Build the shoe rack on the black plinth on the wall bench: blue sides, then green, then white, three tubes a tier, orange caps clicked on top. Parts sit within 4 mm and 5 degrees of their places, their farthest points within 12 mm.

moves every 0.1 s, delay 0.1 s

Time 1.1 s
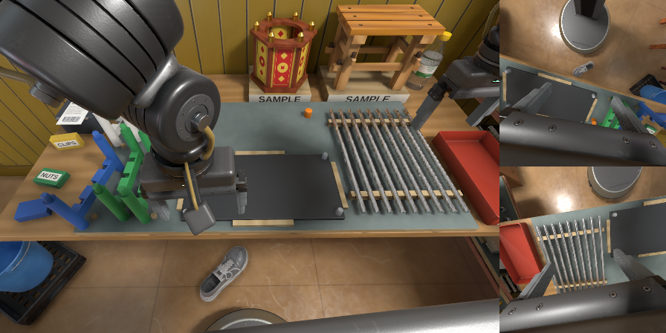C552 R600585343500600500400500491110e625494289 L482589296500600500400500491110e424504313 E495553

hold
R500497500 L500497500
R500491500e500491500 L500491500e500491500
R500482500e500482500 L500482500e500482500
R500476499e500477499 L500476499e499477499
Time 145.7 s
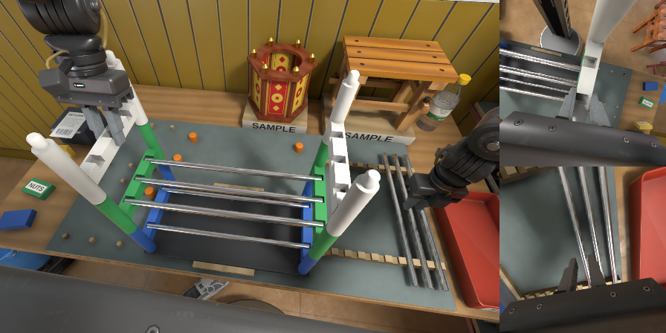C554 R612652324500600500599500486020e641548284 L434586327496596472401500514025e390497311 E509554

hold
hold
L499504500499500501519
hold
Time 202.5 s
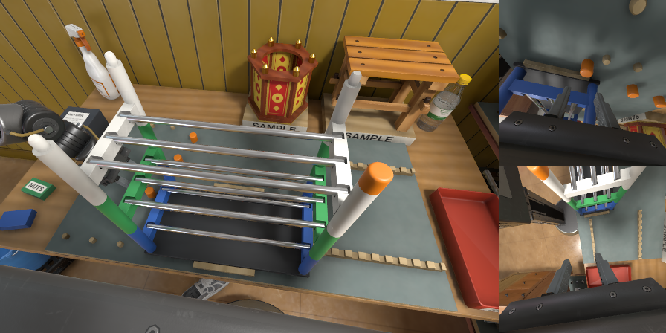C554 R584551298483598489506513599044e632486252 L421655346560580492514500599045e361560304 E509554

hold
hold
L500508499
R500500499 L500516499
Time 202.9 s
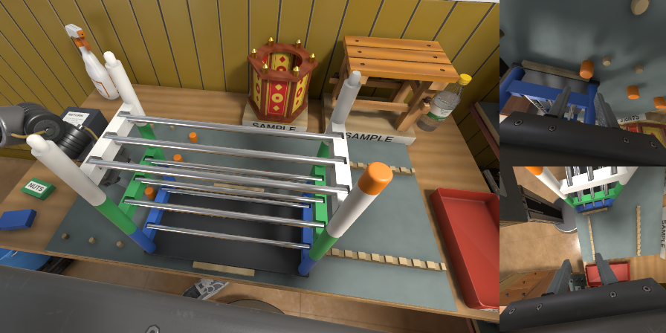C554 R584551298485598489507512599044e631485252 L421655346560580492514500599045e361561303 E509554

L500523500
L500525500
L500523500
L500519500
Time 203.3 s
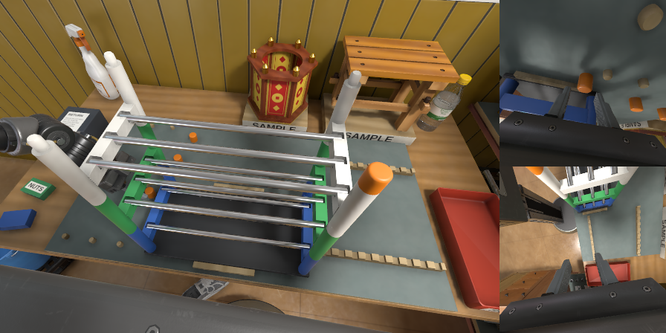C554 R584551298485598489507512599044e631485251 L421665346560580491514500599045e364565305 E509554

L500511500
hold
hold
L500499500500500500460
R500500500 L500500500500500500460
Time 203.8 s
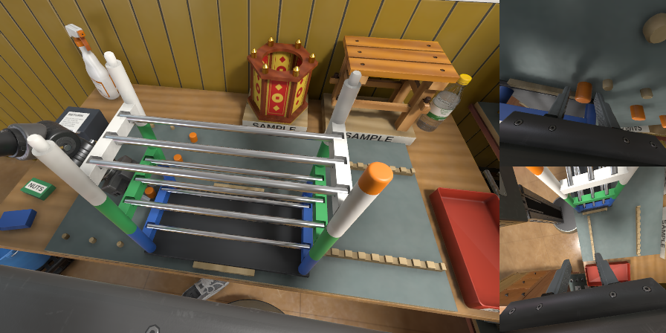C554 R584551298485598489507512599044e631485252 L421669346560580492514500599045e366569307 E509554

L499500500500500500460
L500500499500500500460
L500500500500500500471
L500500500
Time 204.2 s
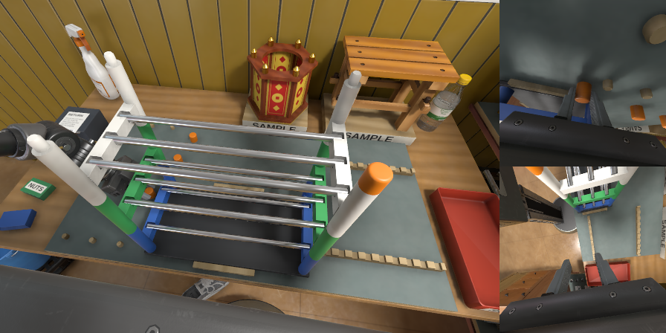C554 R584551298485598489507512599044e631485252 L421669346560580492514500599027e366569306 E509554

hold
hold
L500489500
L500477500e493484496
L500461500e489476493
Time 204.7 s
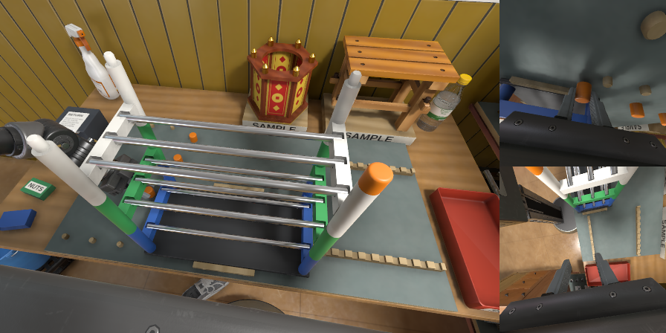C554 R584551298485598489507512599044e631485251 L421666346560580492514500599027e365568306 E509554

L500448499e486471488
L501440499
L501437500
L500437500
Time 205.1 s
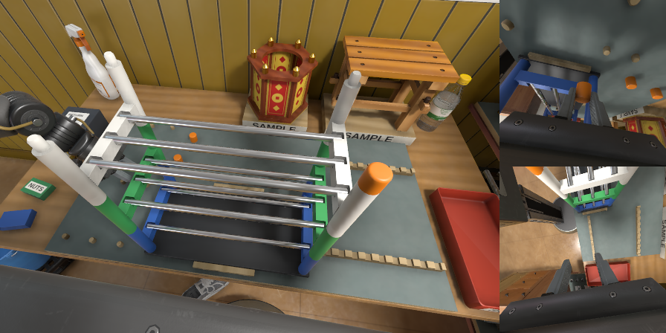C554 R584551298485598489507512599044e631485252 L421644346560580492513500599027e359556301 E509554

L500438500
L501438500
L501437500
L501437500e499477495
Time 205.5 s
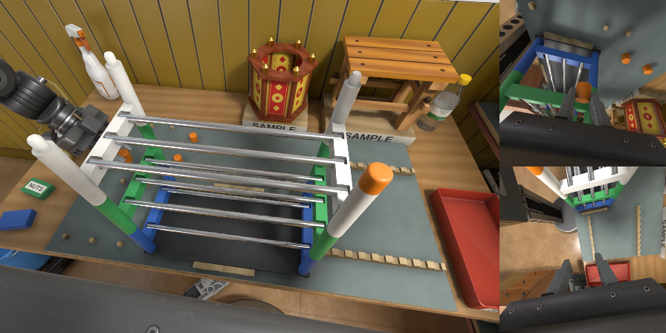C554 R584551298485598489507512599044e631485252 L421618346560580492513500599027e355547295 E509554

L501437498499501500500
L502437493500503500500
L504440487500505501500e503475498
L506441480500509501500e504468497
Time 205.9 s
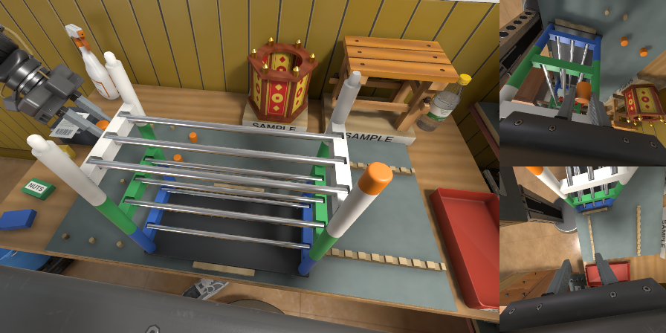C554 R584551298485598489507512599044e631485252 L422592344559580491516499599027e354538293 E509554

L507444473499511501500e505461493
L509448465499514501500e506459490
L511451459500516501500e506460486
L511454456500518501500e507462486
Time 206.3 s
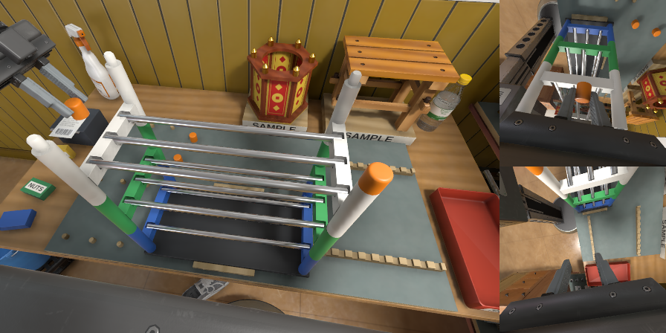C554 R584551298485598489507512599044e631485252 L425569332555581482532499595027e356524289 E509554

L511455454499518500500e508466487
L511456454498518499500
L511459456498518498500
L510469462498516498500
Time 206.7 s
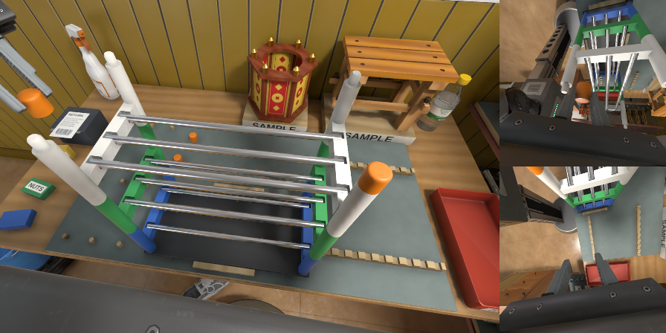C554 R584551298485598489507512599044e631485252 L429551313549581468555500584027e358510284 E509554

L508484470498512499500
L505501481498508499500
L502513491499504499500
L501512497
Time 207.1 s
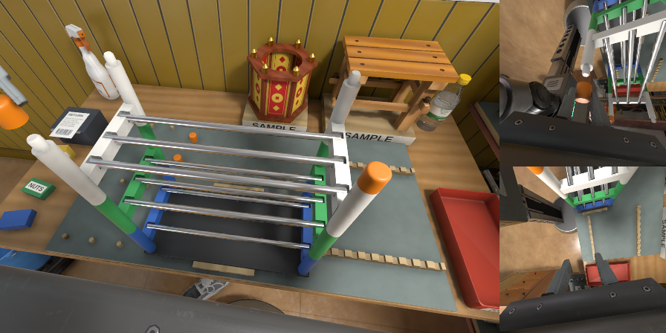C554 R584551298485598489507512599044e631485252 L432546302544580460567500574027e359507282 E509554

hold
hold
hold
hold
